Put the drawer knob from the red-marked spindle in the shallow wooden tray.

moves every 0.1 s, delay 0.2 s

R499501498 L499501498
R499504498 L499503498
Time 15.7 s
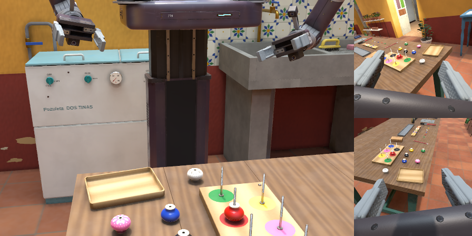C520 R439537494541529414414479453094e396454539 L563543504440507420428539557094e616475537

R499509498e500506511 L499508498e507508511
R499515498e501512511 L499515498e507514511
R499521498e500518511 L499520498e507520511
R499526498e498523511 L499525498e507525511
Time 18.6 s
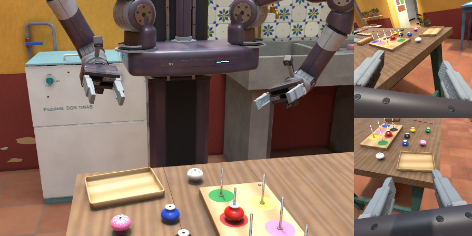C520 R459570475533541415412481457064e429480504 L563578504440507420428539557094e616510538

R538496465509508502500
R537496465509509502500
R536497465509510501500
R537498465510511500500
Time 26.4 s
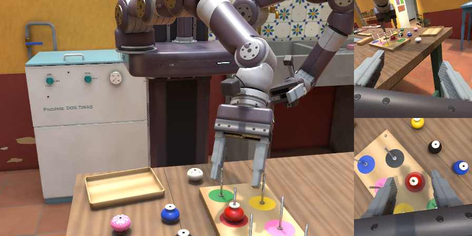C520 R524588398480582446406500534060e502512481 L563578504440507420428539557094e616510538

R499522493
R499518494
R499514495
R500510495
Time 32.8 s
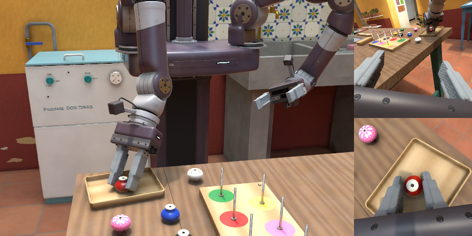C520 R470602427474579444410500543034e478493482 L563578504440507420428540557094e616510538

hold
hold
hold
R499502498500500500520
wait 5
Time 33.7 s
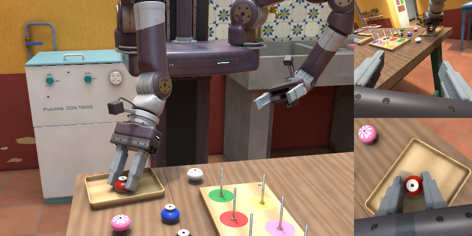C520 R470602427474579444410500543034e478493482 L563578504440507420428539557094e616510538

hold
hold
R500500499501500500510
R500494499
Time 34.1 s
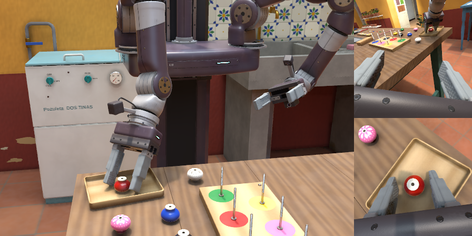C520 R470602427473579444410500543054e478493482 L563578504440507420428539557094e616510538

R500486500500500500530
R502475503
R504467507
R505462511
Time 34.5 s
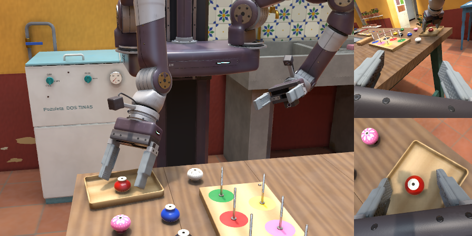C520 R470597428473579444410500543094e478487485 L563578504440507420428539557094e616510538

R506461514
R507465515
R507473514
R505481510
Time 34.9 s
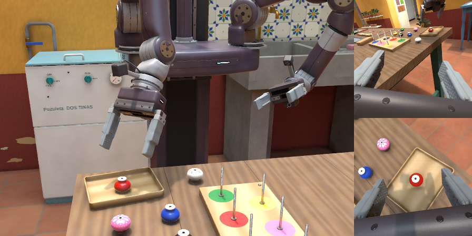C520 R473580433474579444410500543094e478472495 L563578504440507420428540557094e616510538

R503489506
R501496502
hold
hold
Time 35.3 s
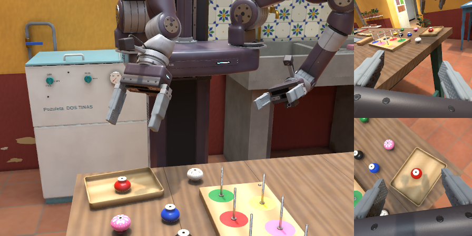C520 R475572438474579444410500543094e478466500 L563578504440507420428539557094e616510538

hold
hold
hold
hold
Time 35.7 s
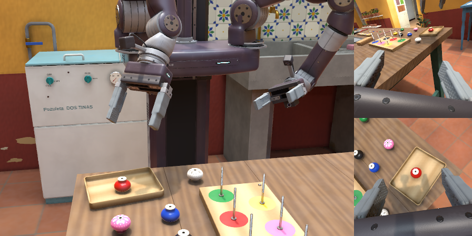C520 R475572438473579444410500543094e478466500 L563578504440507420428539557094e616510538

hold
hold
hold
hold
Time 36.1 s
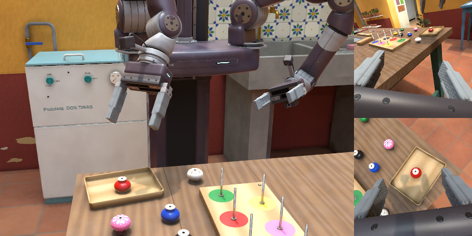C520 R475572438473579444410500543094e478466500 L563578504440507420428539557094e616510538

done
